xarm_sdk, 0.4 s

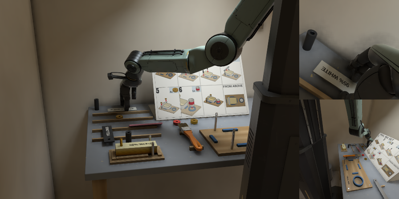R 386 554 22, -1 2 -100, 94 33 0, 46, tips 20 40 147, 30 118 151, 8 93 149, -13 49 76. Base. Camera -764 297 472, 93 12 -33, 13 -99 1
arm.set_servo_cartesian([385.6, 553.7, 21.5, 179.9, -1.4, 109.4])
arm.set_gripper_position(343)
arm.move_thumb(20.3, 40.3, 146.6)
arm.move_index(30.2, 118.2, 151.2)
arm.move_middle(7.8, 93.5, 148.8)
arm.move_ring(-13.4, 48.5, 76.2)
base.move(0.0, 0.0, 0.0)

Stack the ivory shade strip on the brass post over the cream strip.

arm.set_servo_cartesian([386.0, 554.0, 21.7, 180.0, -1.4, 109.4])
arm.set_gripper_position(369)
arm.move_thumb(19.5, 34.4, 148.2)
arm.move_index(31.2, 117.6, 149.4)
arm.move_middle(7.8, 88.8, 149.9)
arm.move_ring(-13.4, 48.5, 80.2)
base.move(-0.2, 0.0, 0.0)
